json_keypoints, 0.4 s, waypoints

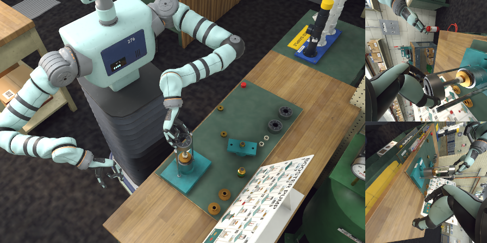R 398 -308 163, 55 -15 -82, 26 97 0, 32, tips 12 8 104, 12 70 106, 5 37 62. L 461 -46 234, 67 14 -73, -20 98 0, 35, tips 14 -7 105, 14 -72 106, 6 -37 53. Base. Camera 949 -385 1144, -48 35 -80, 64 76 -5
{"right": {"points": [331.2, -290.3, 261.2, 390.8, -333.1, 162.7, 404.4, -282.8, 162.9], "thumb": [12.3, 8.5, 104.5], "index": [12.3, 69.8, 105.6], "middle": [5.1, 36.5, 62.3]}, "left": {"points": [380.8, -63.0, 322.3, 455.2, -19.1, 234.5, 466.4, -72.7, 234.3], "thumb": [13.6, -7.2, 104.8], "index": [13.6, -71.7, 105.6], "middle": [5.7, -37.4, 53.1]}, "base": [0.0, 0.0, 0.000]}

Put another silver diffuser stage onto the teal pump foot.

{"right": {"points": [331.2, -290.4, 261.2, 390.7, -333.5, 162.7, 404.4, -282.9, 162.8], "thumb": [12.0, 8.2, 104.5], "middle": [5.2, 37.1, 61.9]}, "left": {"points": [381.1, -63.1, 282.5, 457.8, -25.6, 195.9, 466.1, -65.2, 195.5], "thumb": [14.1, -32.7, 100.5], "index": [15.0, -47.7, 102.3], "middle": [5.7, -37.5, 53.1]}, "base": [-0.1, -0.1, 0.000]}
